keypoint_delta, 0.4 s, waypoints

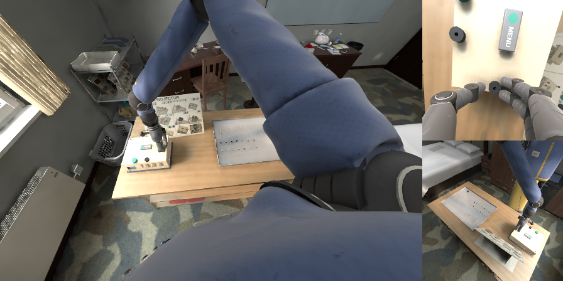R -299 723 502, 0 100 1, -20 0 98, 28, tips 0 -26 176, 15 25 178, -15 25 178. Base. Head -26 53. Camera 1646, 0 80 60, 100 0 0

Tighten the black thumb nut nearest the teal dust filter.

R499500501499500513505500486t500507500i500494500m500495500 B500500500 E501500
